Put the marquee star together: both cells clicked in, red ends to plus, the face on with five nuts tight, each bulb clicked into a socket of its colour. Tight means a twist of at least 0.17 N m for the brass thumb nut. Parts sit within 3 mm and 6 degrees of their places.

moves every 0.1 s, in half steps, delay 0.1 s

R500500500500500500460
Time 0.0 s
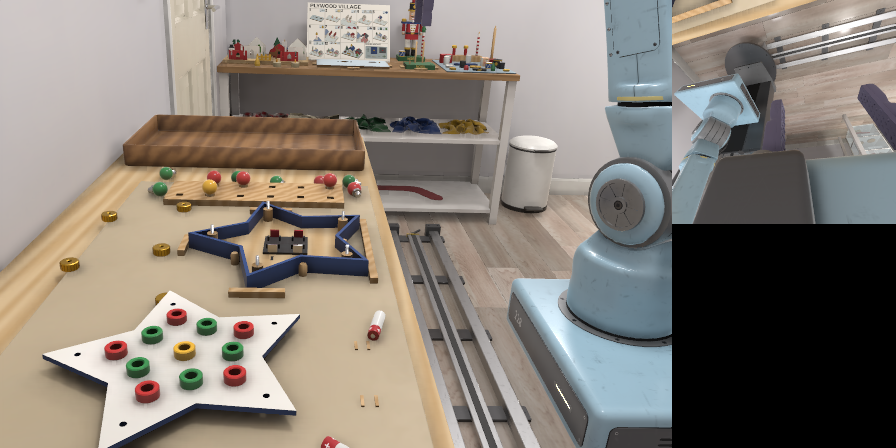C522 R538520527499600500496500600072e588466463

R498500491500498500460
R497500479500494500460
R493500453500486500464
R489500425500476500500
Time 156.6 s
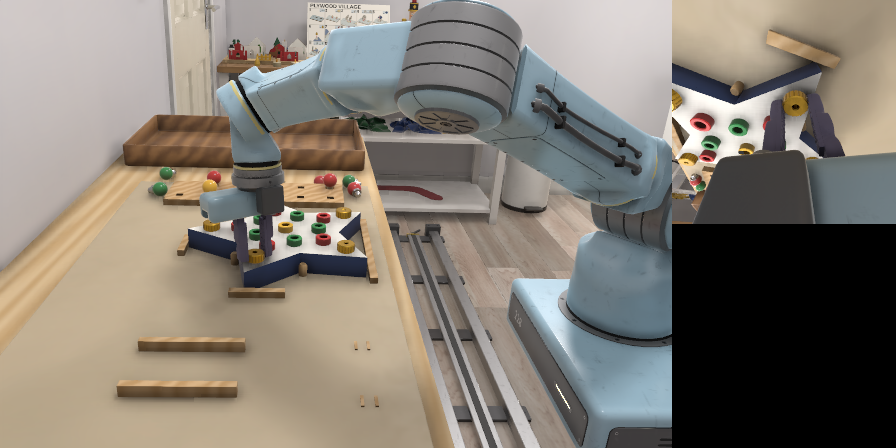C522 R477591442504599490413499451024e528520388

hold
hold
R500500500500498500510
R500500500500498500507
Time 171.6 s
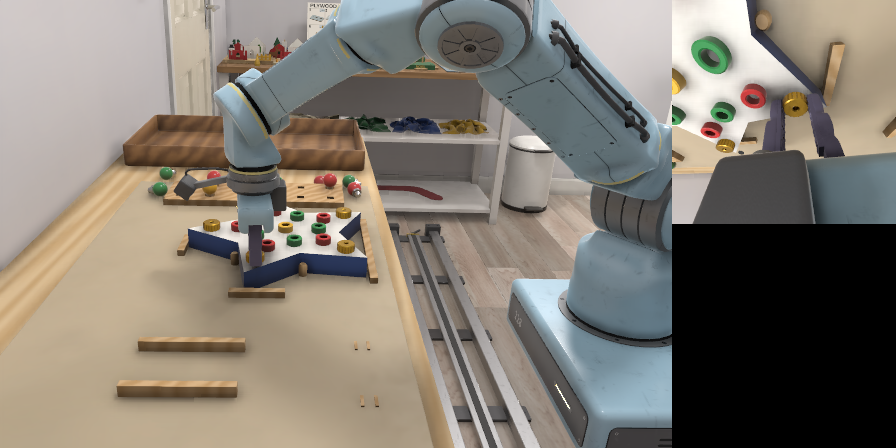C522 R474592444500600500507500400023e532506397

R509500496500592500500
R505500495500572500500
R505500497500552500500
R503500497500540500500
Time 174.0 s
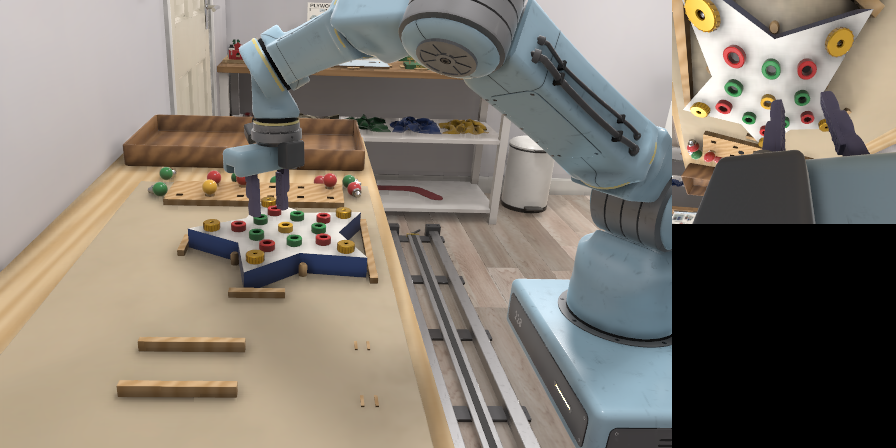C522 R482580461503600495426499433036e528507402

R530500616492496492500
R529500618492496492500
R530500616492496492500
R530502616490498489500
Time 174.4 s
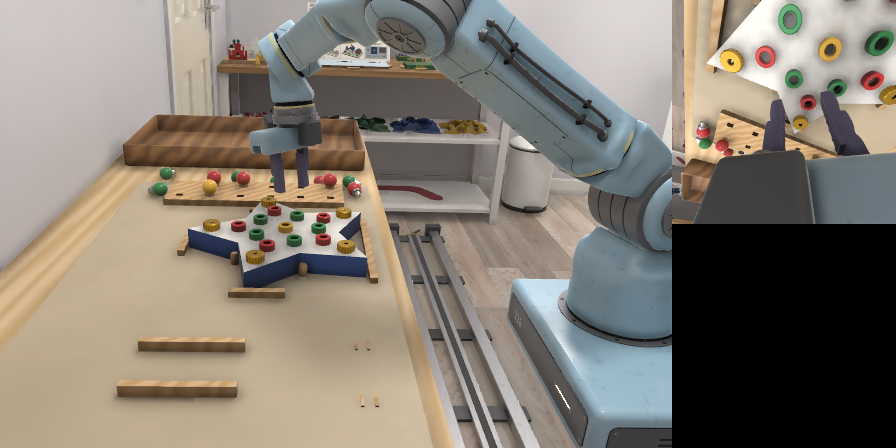C522 R488580487510599489428499431036e522506425

R529500618490498489500
R529502618492496492500
R530504616492496492500
R529516612492498492500
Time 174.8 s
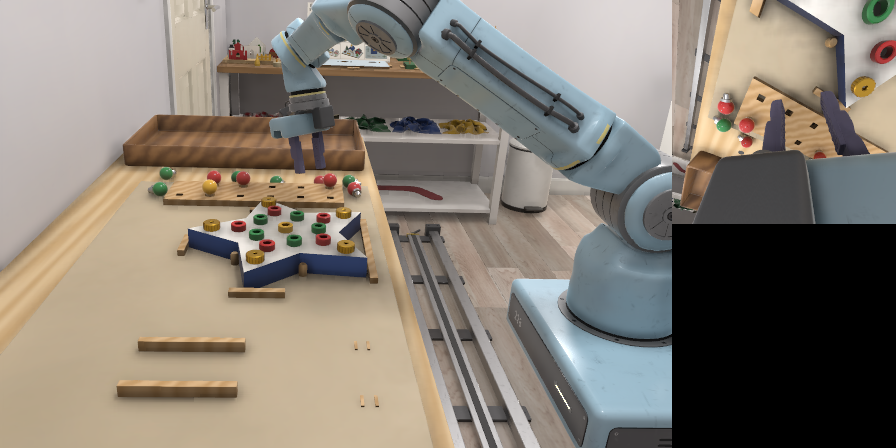C522 R494580512518597482430500429036e518510450

R527534603494498492500
R521534583495498495500
R514520555497498495500
R507508529499498498500
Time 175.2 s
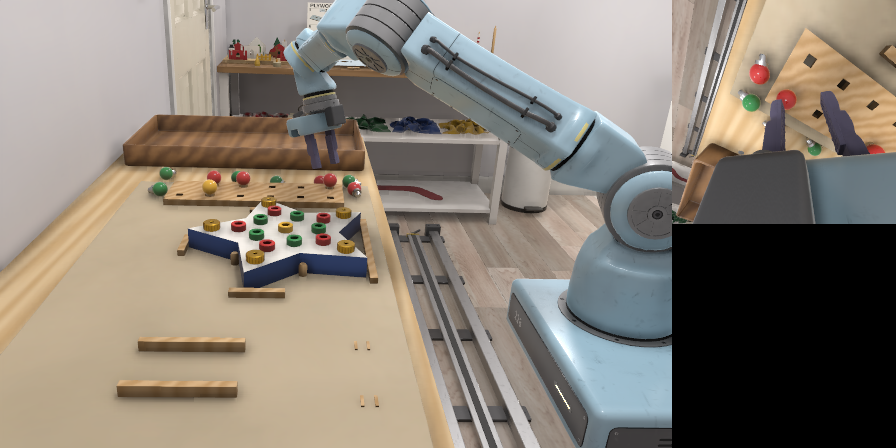C522 R500586535523595477431500428036e518519472

hold
hold
hold
hold
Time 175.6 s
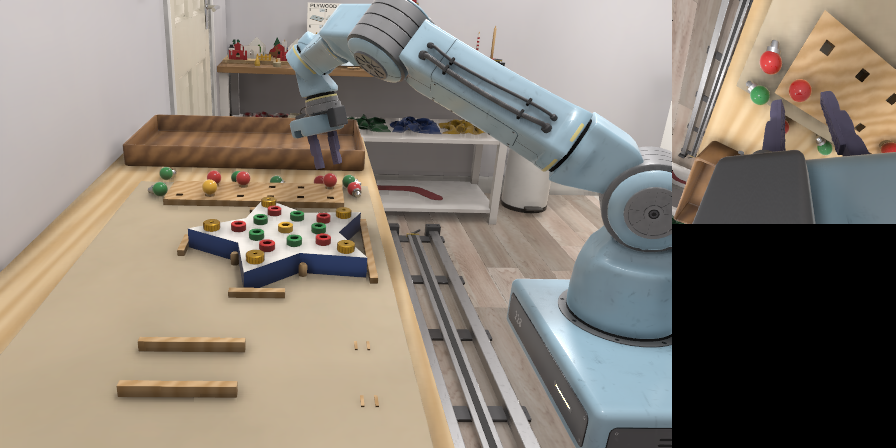C522 R501587538525594477431500427036e519521476

R500504500
R500512500
R503524497
R503532495
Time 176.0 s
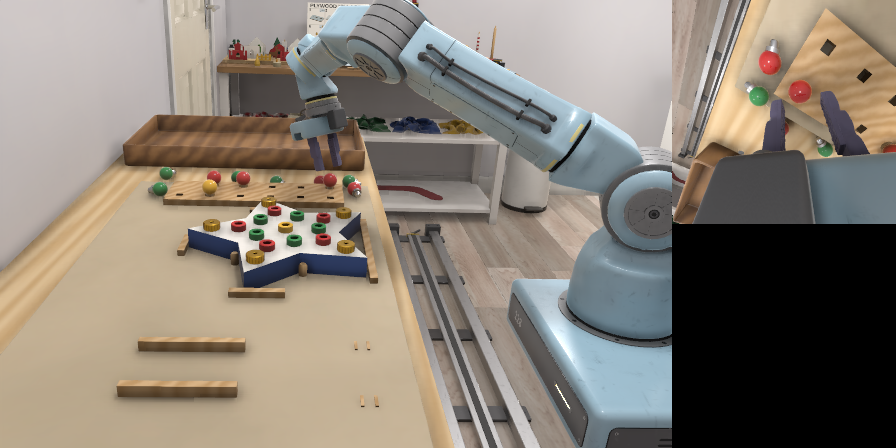C522 R501588538525594477431500427036e519522476

R503532497
R503528497
R499516494
R496508493500500500464
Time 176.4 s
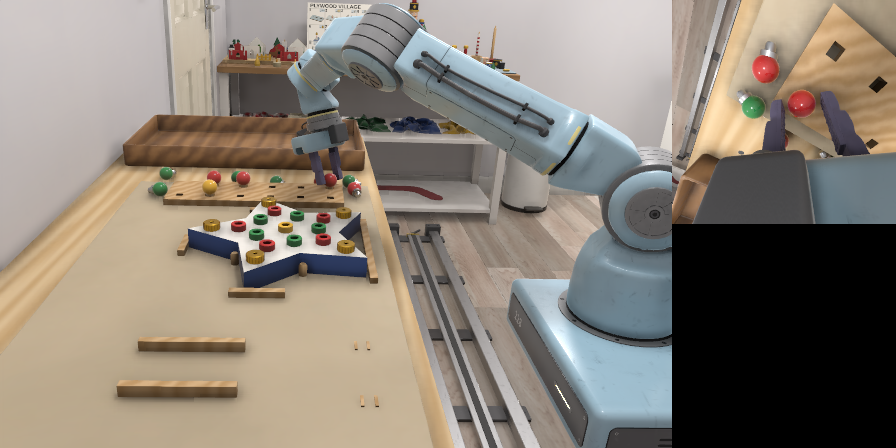C522 R502595537525594477431500427036e517525476

R495502495
hold
R500500500
hold
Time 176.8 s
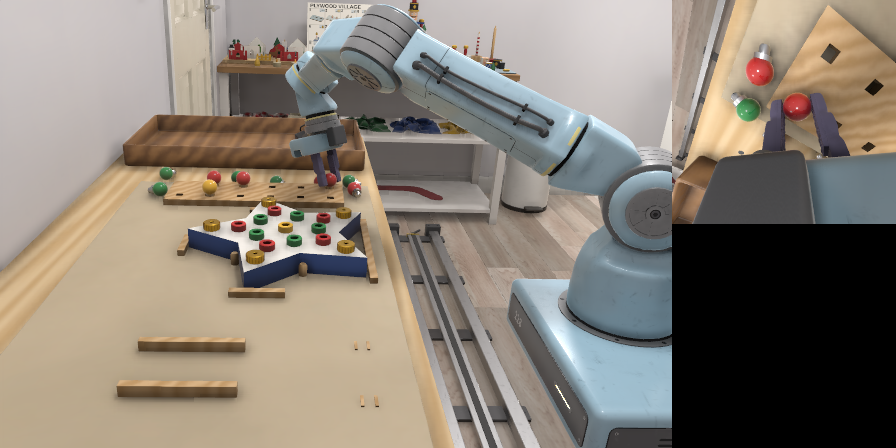C522 R501595536525594477431500427026e516525475

hold
hold
hold
R500484500
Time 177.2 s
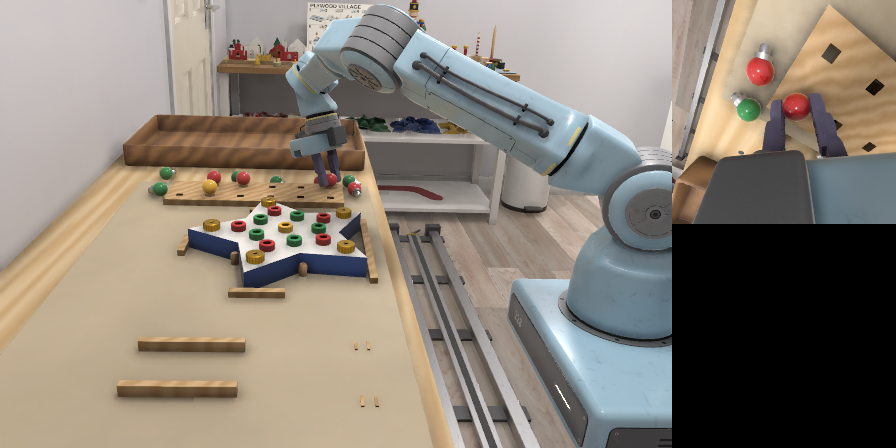C522 R501595536525594477431500427025e516525475

R500466498
R498442493
R492428484
R481442460
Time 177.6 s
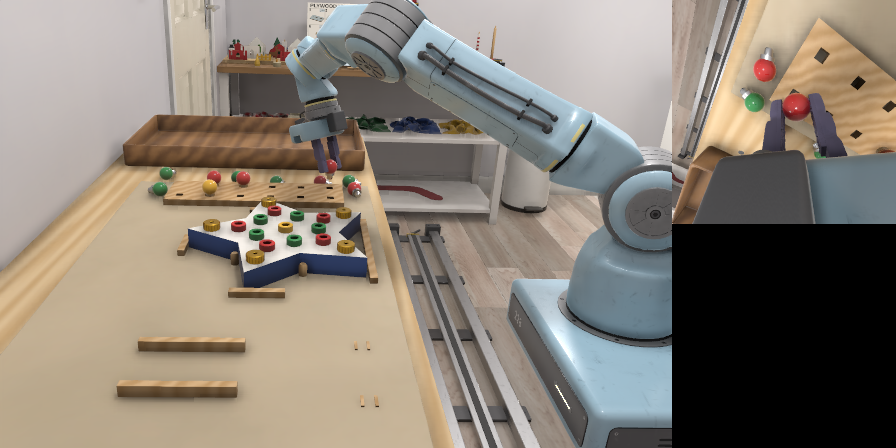C522 R500586535524594477431500427025e518521474

R471466433
R459486408
R452496392
R448502384
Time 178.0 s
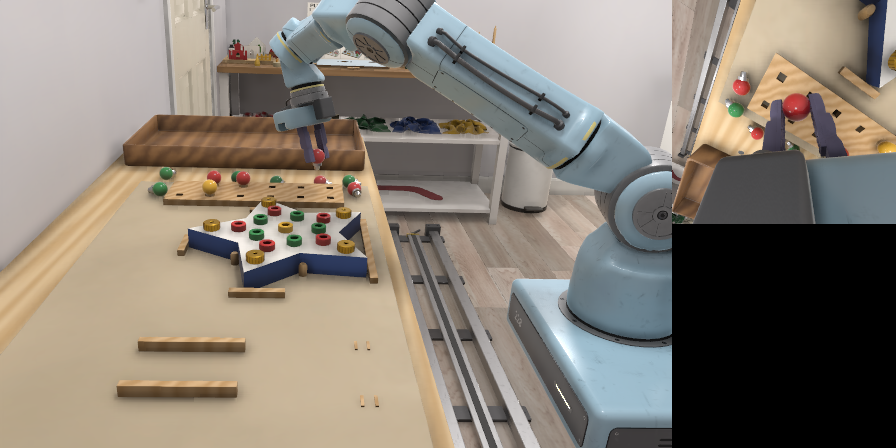C522 R493579519525594477431500427025e518514463

R451504387
R452512392
R456518403
R469514431
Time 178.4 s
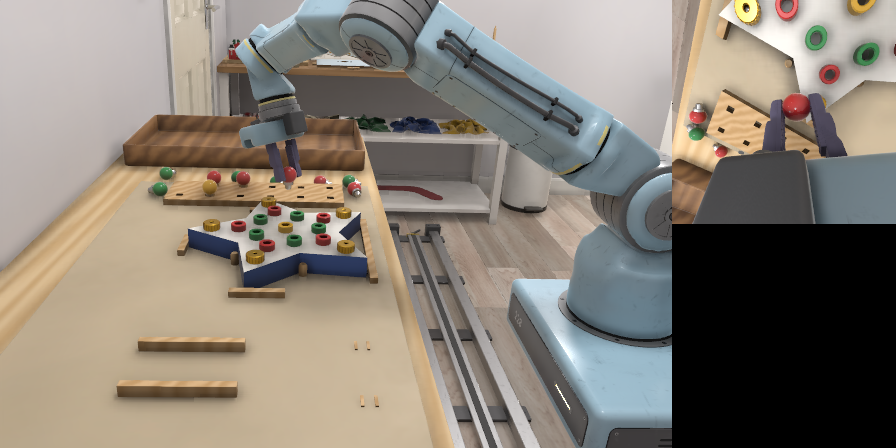C522 R483581495525594477431500427025e516513444

R482504456
R490500481
R497500495
hold
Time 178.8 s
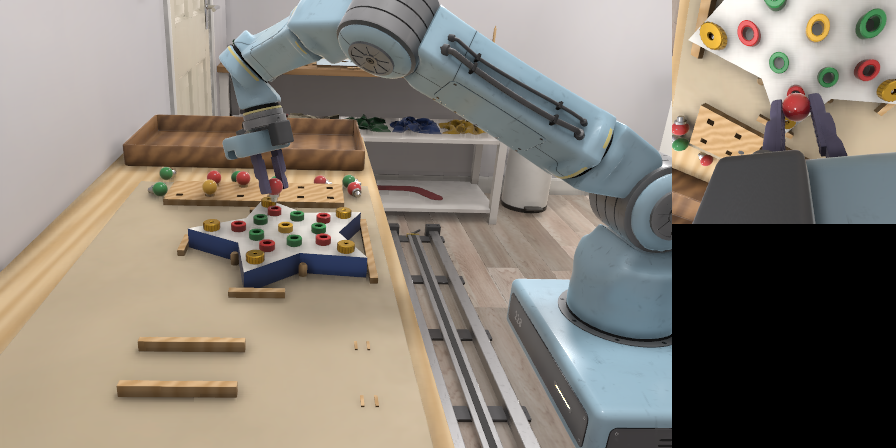C522 R479583487525594477431500427025e515514437

hold
R500502500
R500506500
R500510500
R500512500
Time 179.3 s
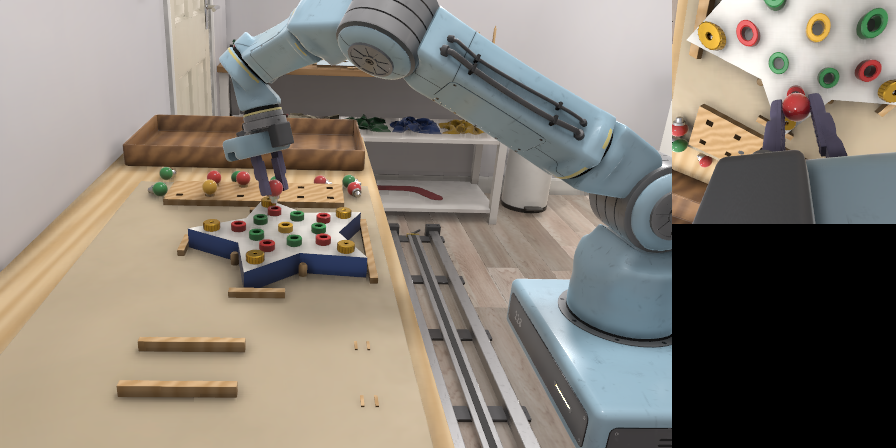C522 R479583487525594477431500427025e515514436

R500514500500500502500
R500516500
R500516500
R500518500
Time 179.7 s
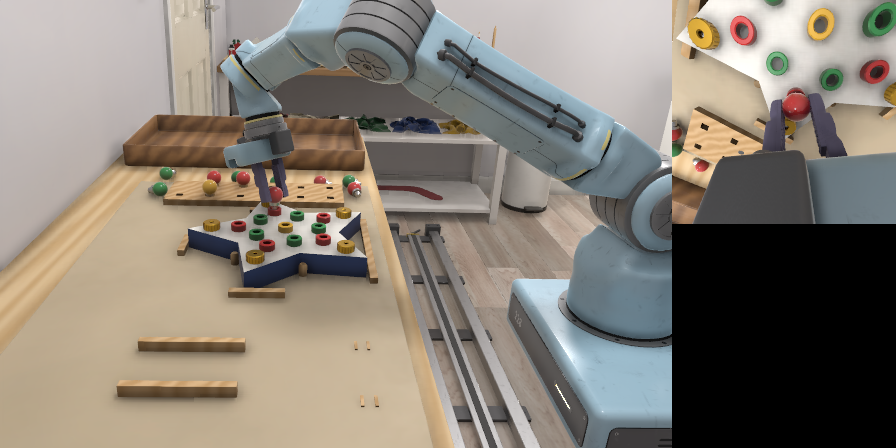C522 R479586487524594476431499427025e514515436

R500518500
R500520500
R500522500
R500524500
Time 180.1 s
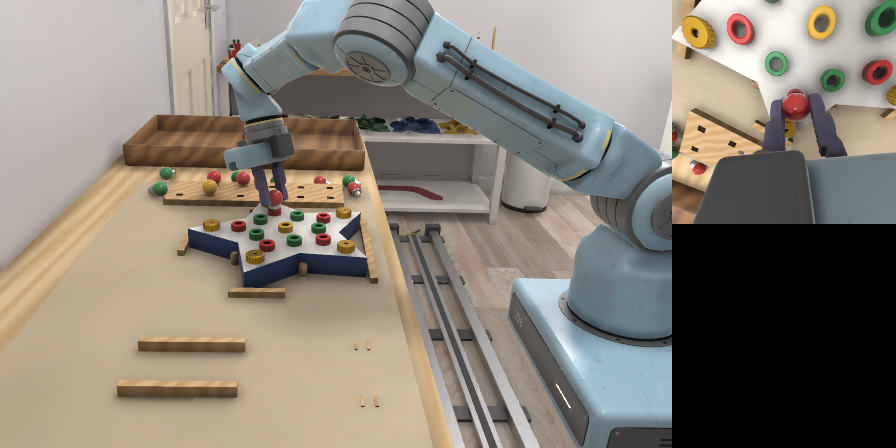C522 R479587487523594476431498427025e514516437

hold
hold
R500526500
R500528500
R500530500
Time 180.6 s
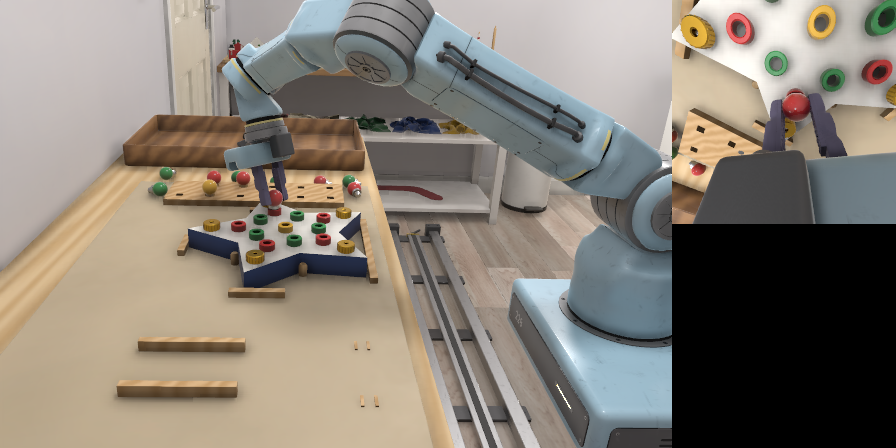C522 R479588487523594475431498427025e514516437

R500530500
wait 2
R500516500
R500502500503500497510
R500500500503500497508
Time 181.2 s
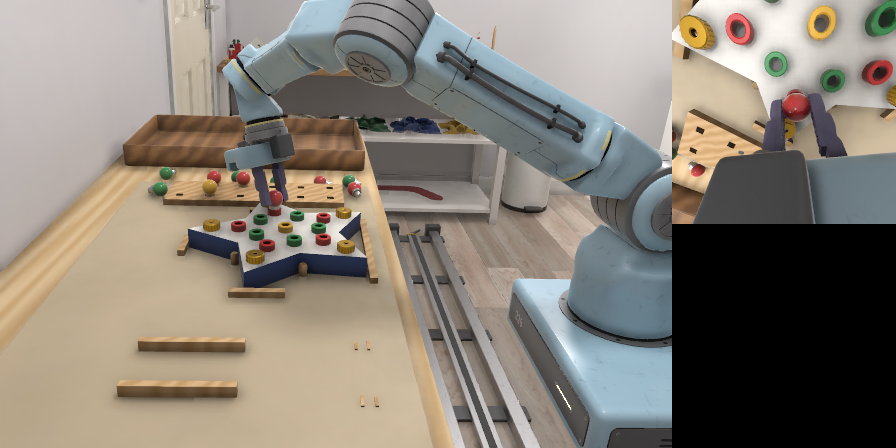C522 R479588487523594475431498427025e514516437

hold
hold
R500498500
R501492502
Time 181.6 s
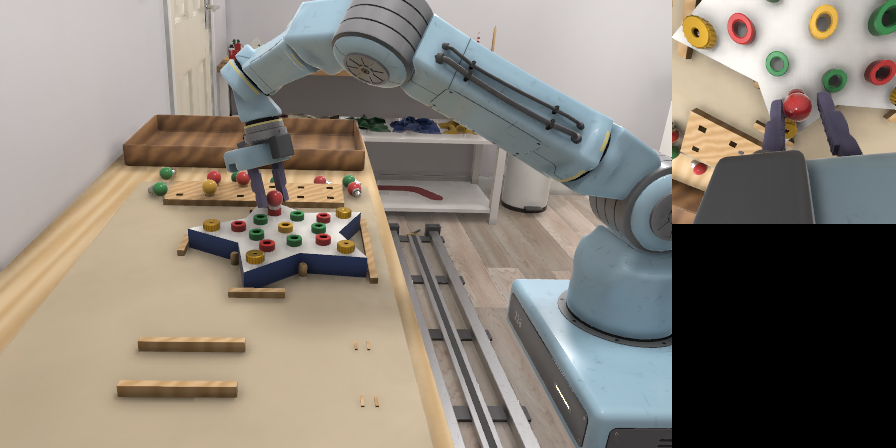C522 R479588487524594476431500427033e514516436

R503480503
R503460503
R501444504500498500500
R494448515500484500500
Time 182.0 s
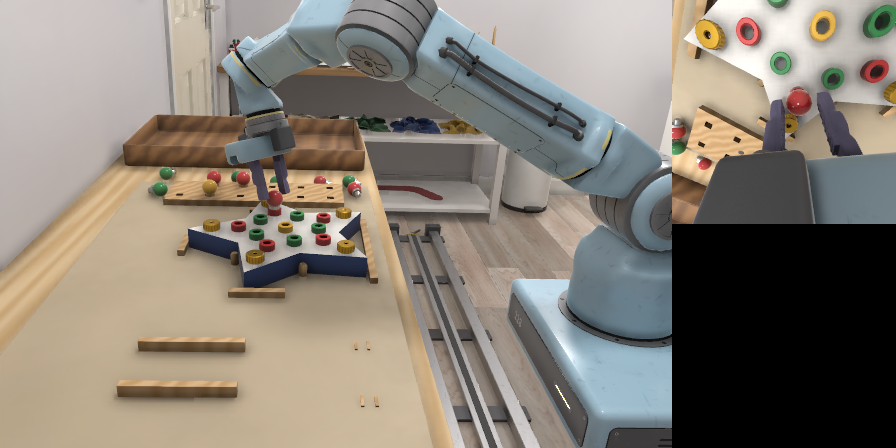C522 R480583487524594476431500427033e515514437

R485468529500468500503
R471486551500442500500
R463496569500420500500
R454502581500404500500
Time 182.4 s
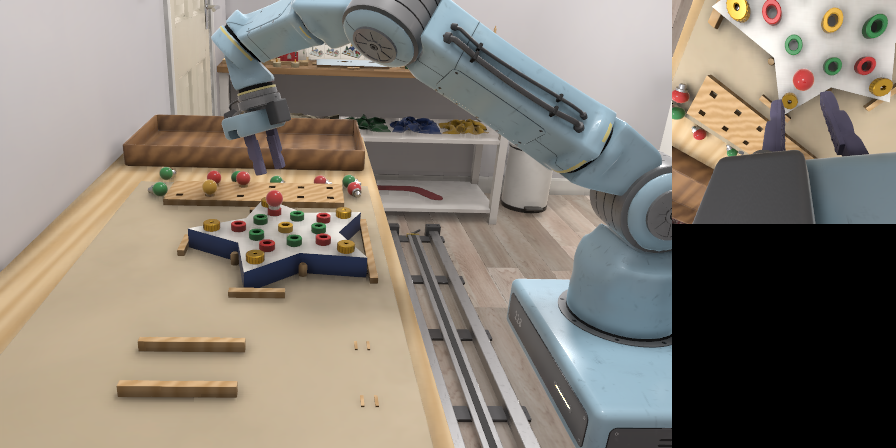C522 R476575493529594484451500413036e517512444

R452502581500400500500
R450502580500396500500
R450502578502396500500
R449504576502394500500
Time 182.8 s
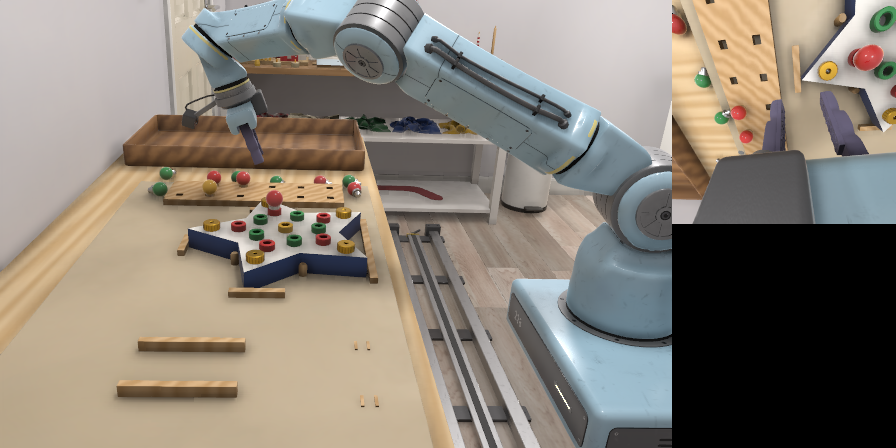C522 R466575511533594508523500403036e514519458

R452512571500396500500
R458532562500404500500
R463550553501416502500
R473550537500440502500
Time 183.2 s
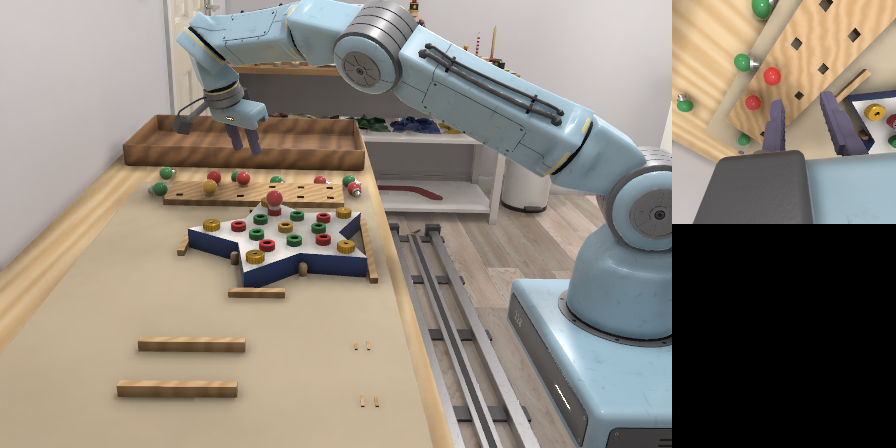C522 R456578527517594529585501447036e514524466

R484538523500462500500
R493522511500482500500
hold
hold
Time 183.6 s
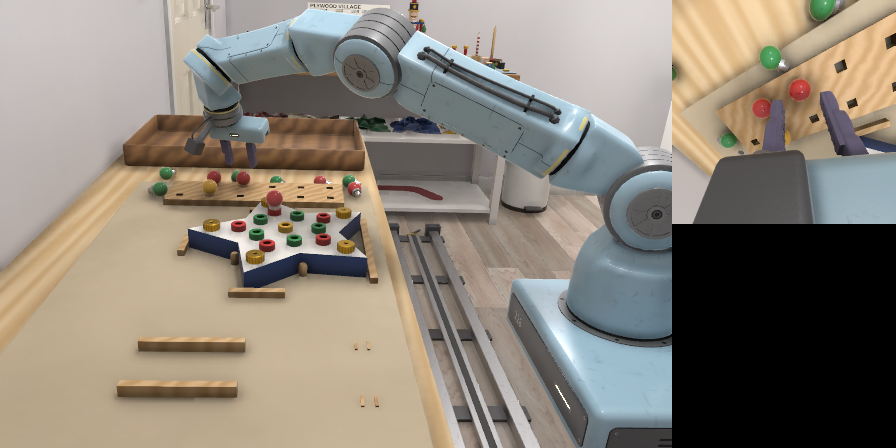C522 R452586533507594533597501477036e514526469

R500506500
R502512500
R501524502
R501532504
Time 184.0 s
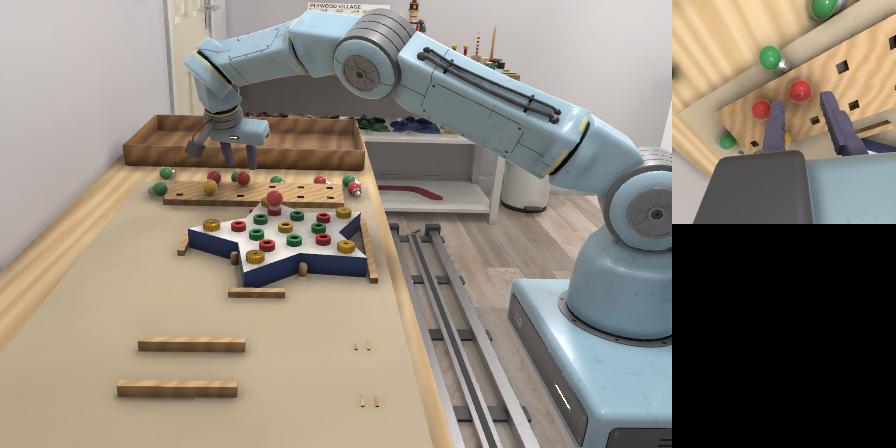C522 R452588533507594533597501476036e514526469

R502534507
R503528505
R506516501
R508508500502500500464
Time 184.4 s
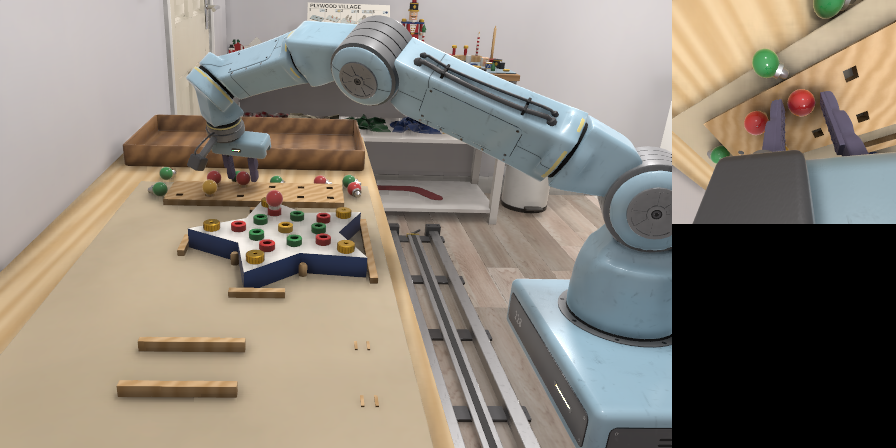C522 R452594534507594533597501476036e513529470

R506500499
R502500499500500500500
R500500500
hold
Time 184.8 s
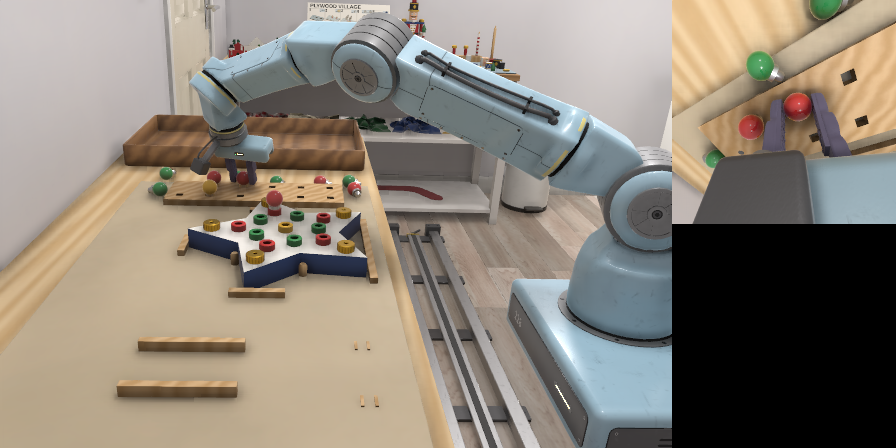C522 R453595534507594534597502476027e513527469

hold
hold
hold
R500484500
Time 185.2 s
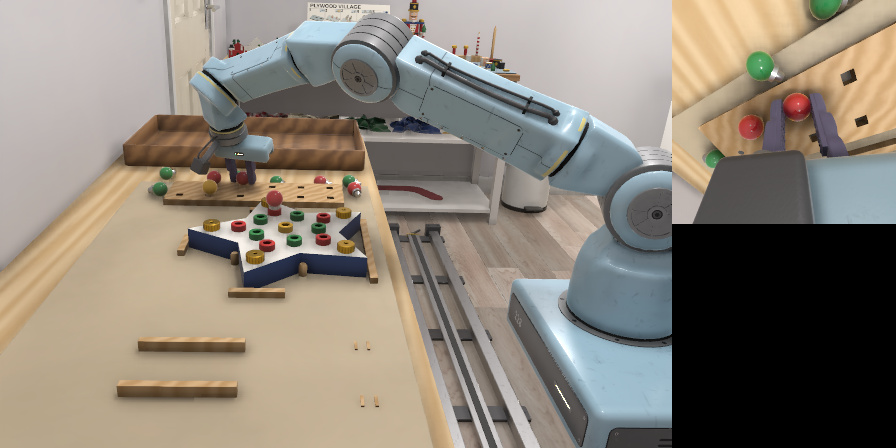C522 R453595534507594533597501476025e513527469

R500466500
R501446496
R502440490
R504456466
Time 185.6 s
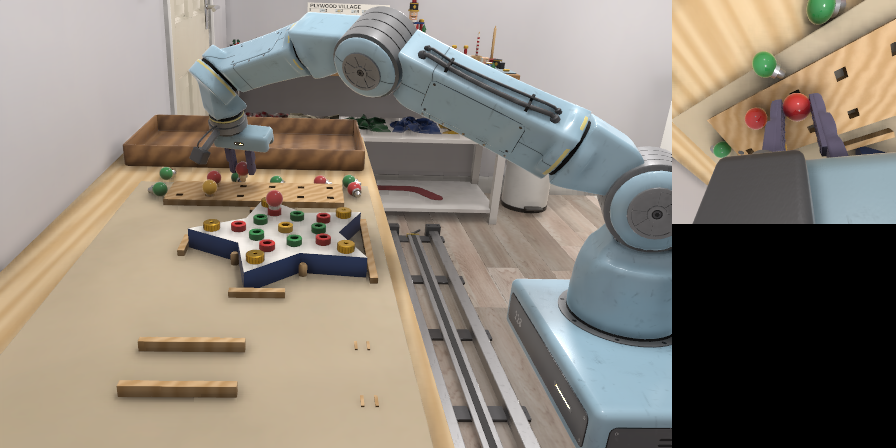C522 R453588534507594533597502476025e515524469

R506480440
R510494408
R515496386
R516498374
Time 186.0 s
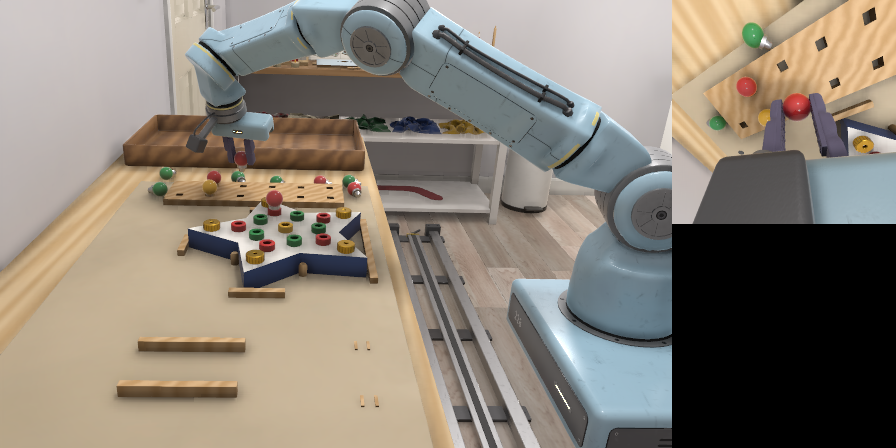C522 R455582521506594533597502477025e517515459

R516500374
R516502376
R516500374
R514500384
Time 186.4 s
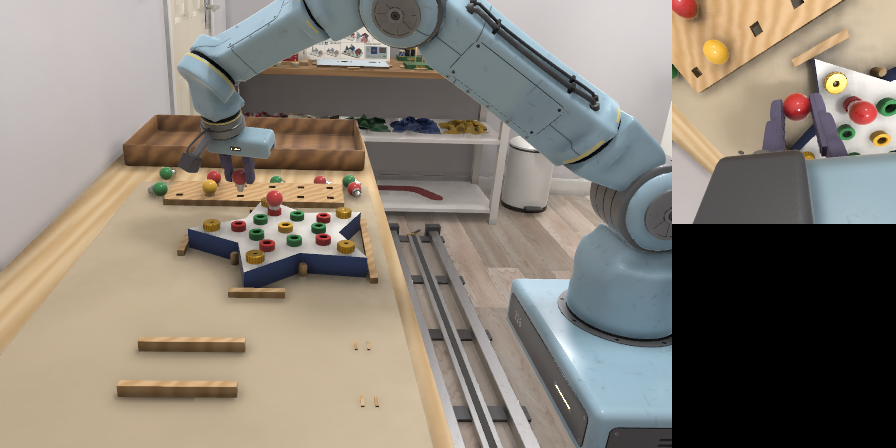C522 R458582494506594533597502476025e521504439

R511500394
R509500422
R505500452
R503500480
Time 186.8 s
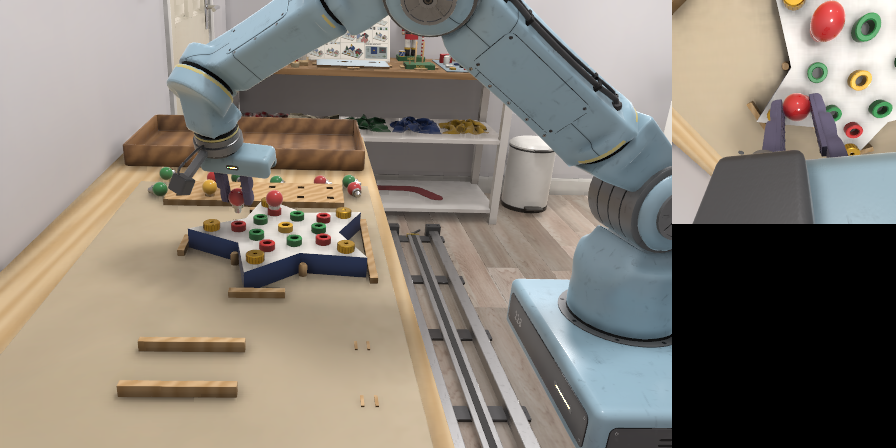C522 R461582471507594534597502476025e526500425

hold
hold
hold
R500504502
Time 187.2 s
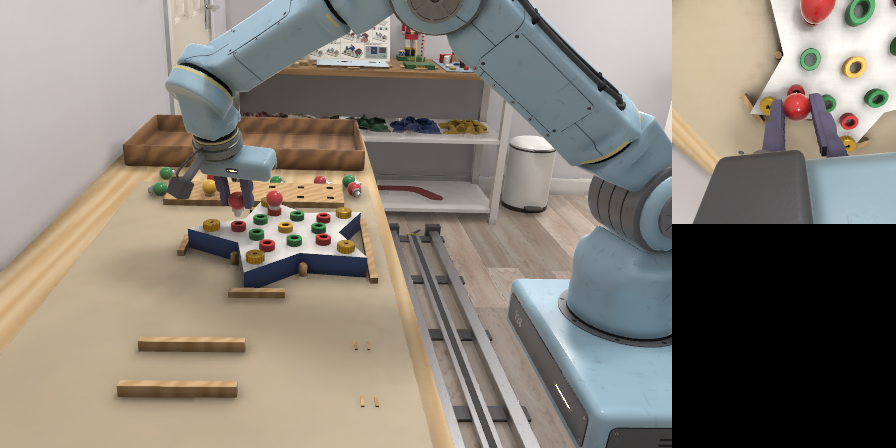C522 R462582469507594533597501476025e527500424

R500508502
R500510500
R500510500
R500514500
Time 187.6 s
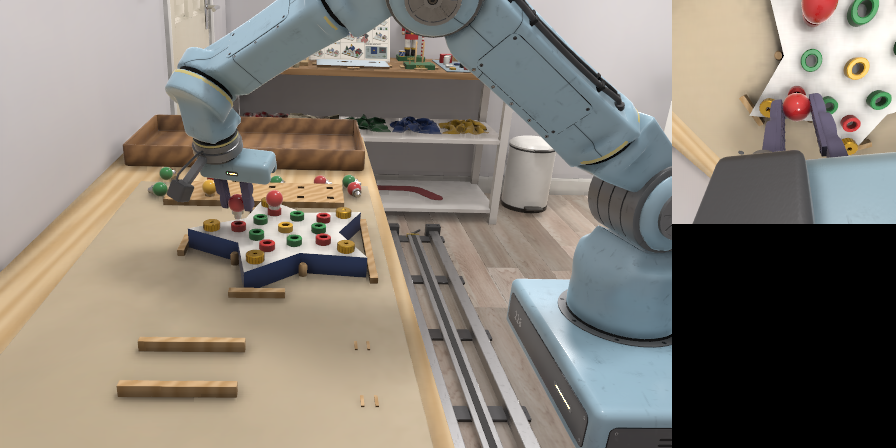C522 R461584469507594533597501476025e526500424

R502516500
R502516500
R500518500
R500518500
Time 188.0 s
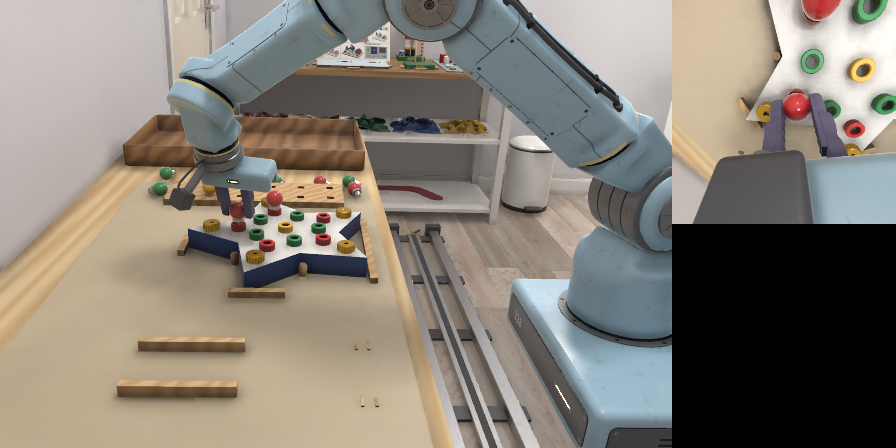C522 R462587469507594533597501476025e525502423

R500520500
R500524500
hold
R500526500
hold
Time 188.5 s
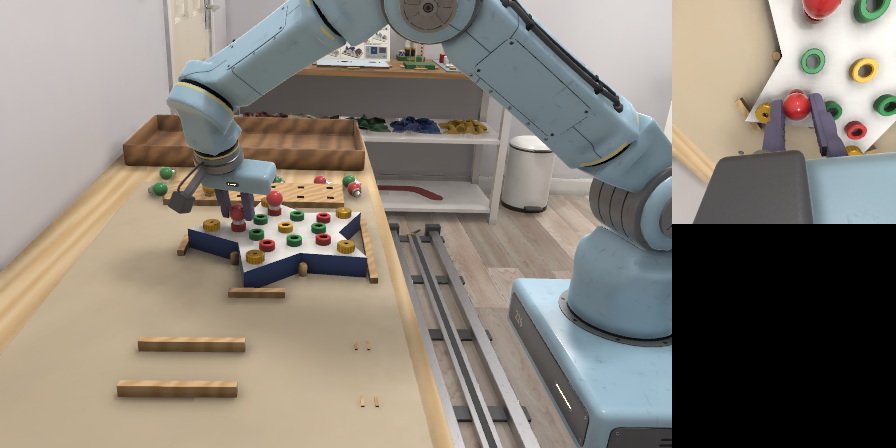C522 R462587469507594534597501476025e525502423

hold
hold
R500512500
R500502500500500500510
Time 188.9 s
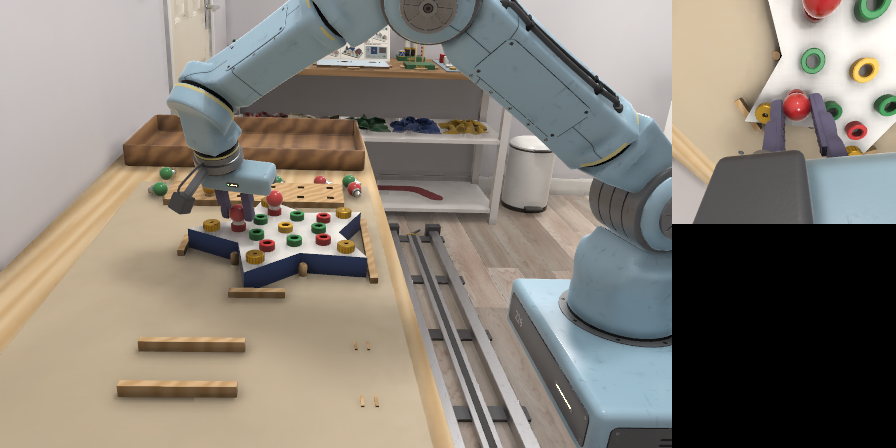C522 R462587469507594534597501476025e525502423

R500500500500500500508
hold
hold
hold
R498494501
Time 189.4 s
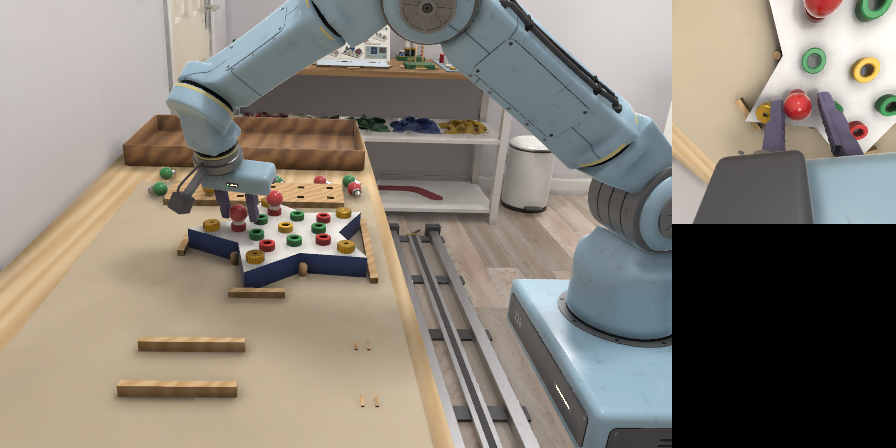C522 R461587469507594534597501476033e525502423

R496482501
R498460501
R497444503
R492448515500498502500
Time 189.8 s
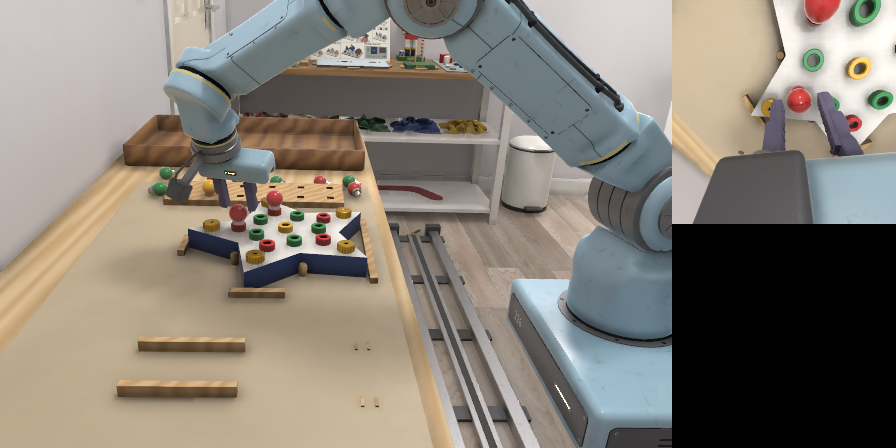C522 R461581469507594534597501476033e526501424

R486466532500494500503
R474484555500490500500
R463496577500488500500
R456502596500486500500
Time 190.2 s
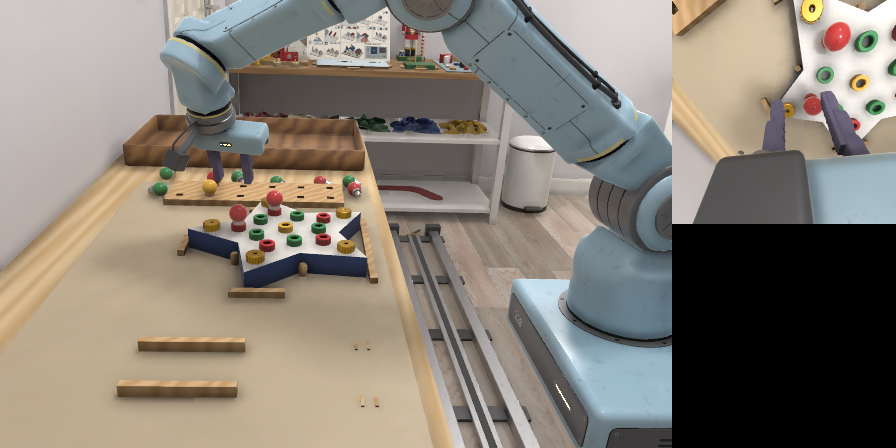C522 R457575478505594534598502482036e526499429

R453502602500484500500
R452504604500484500500
R452514604500484500500
R457534594500484500500
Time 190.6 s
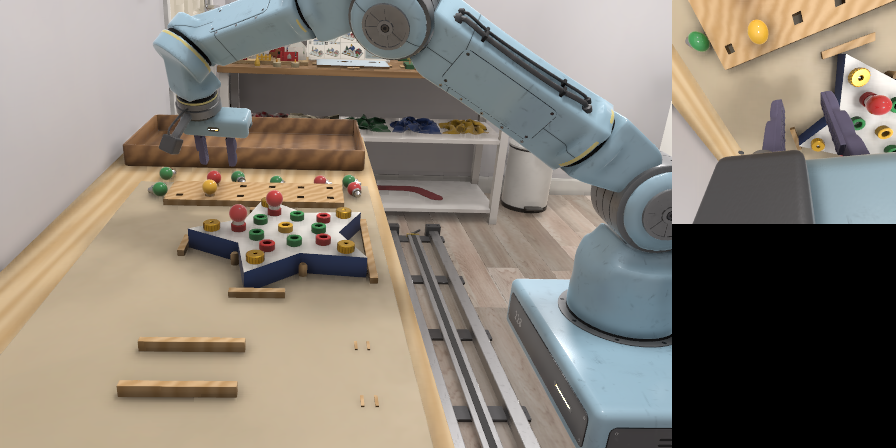C522 R446575500501594534600501493036e518509445

R461550583500486502500
R471550559500490502500
R483536535
R493518513
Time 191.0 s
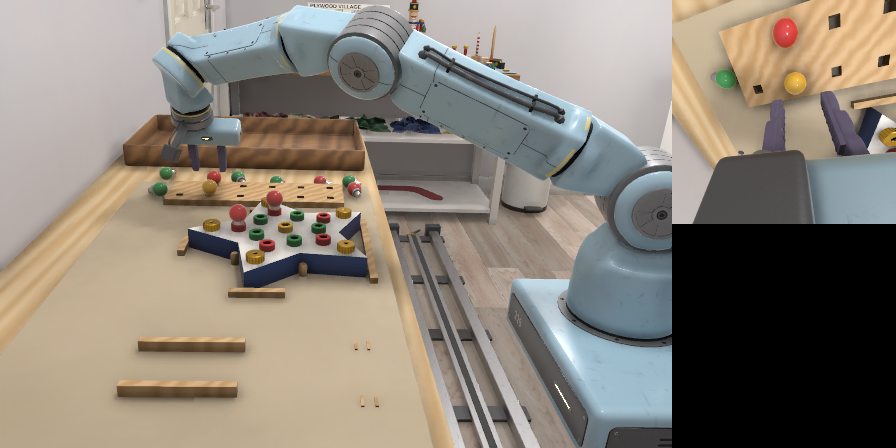C522 R439585516498594534600501502036e512525460

R497506503
hold
hold
R500506500
R500514502
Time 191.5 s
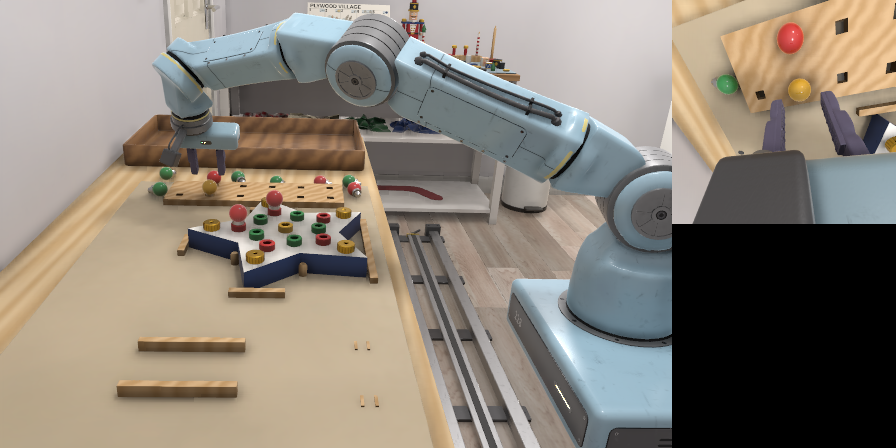C522 R439586517498594534600501502036e511527462

R499524504500498500500
R501532506
R501532506
R501528504
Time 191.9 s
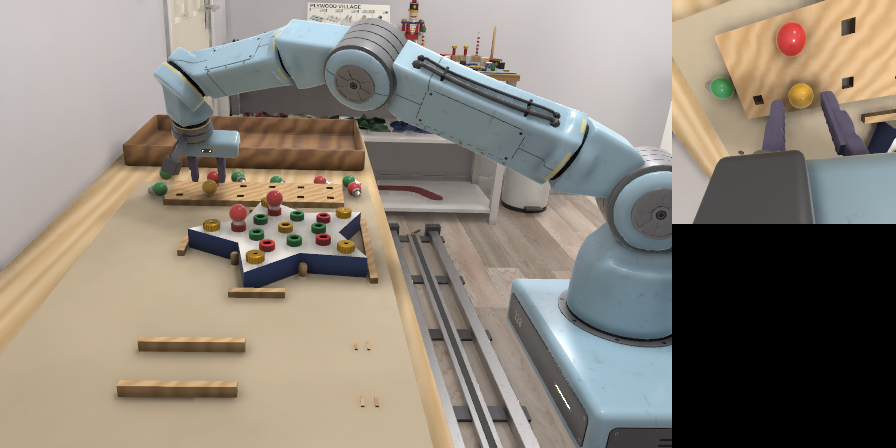C522 R439591518498594534600502503036e511529462

R503518503
R508508502500500500464
R506502499
hold
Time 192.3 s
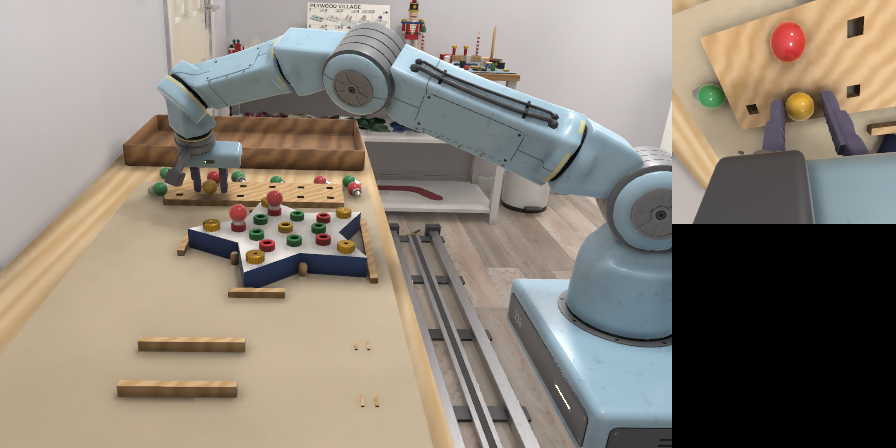C522 R439595519497594534600502503036e510530463

hold
hold
hold
hold
